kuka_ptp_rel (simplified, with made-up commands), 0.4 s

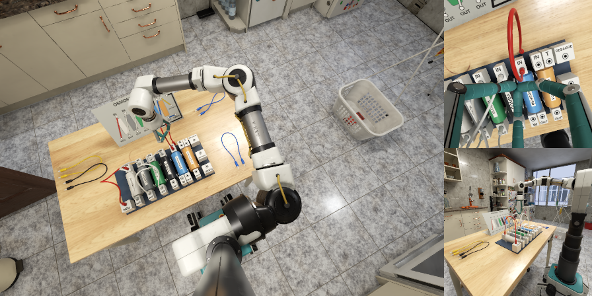R joints 105 14 -111 80 -74 76 20, 540 52 221, 0 0 -100, -75 -67 0, 2, tips 0 -10 196, 5 3 195, -6 3 195. Torso joints 384. Base. Camera 47 -29 1123, 32 -16 -93, -44 -90 0

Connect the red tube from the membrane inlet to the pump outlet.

PTP_REL {A1 0.41, A2 -0.17, A3 0.43, A4 -0.58, A5 0.41, A6 0.74, A7 -0.36}
GRIP(27.8)
SET_thumb({thumb_x 0.0, thumb_y -9.4, thumb_z 4.2})
SET_index({index_x 12.2, index_y 7.1, index_z 5.8})
SET_middle({middle_x -11.6, middle_y 6.4, middle_z 5.3})
